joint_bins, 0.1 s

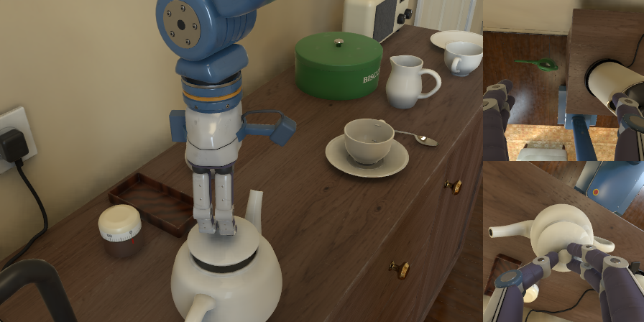R joints 152 9 104 -8 -49 -119, 521 -261 168, -2 3 -100, -50 86 4, 9, tips 0 -14 145, 12 13 147, -12 11 146. L joints 136 0 51 0 -83 90, 665 225 299, 2 0 -100, 0 -100 0, 126, tips 0 75 145, 12 -74 147, -12 -74 147. Torso joints 688. Camera 218 85 560, 51 -65 -57, -80 -59 -4

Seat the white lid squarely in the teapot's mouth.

128 128 129 128 129 128 0 128 128 128 128 128 128 128 128 128 128 128 128 128 128 128 255 128 128 128 128 128 128 128 128 128 128
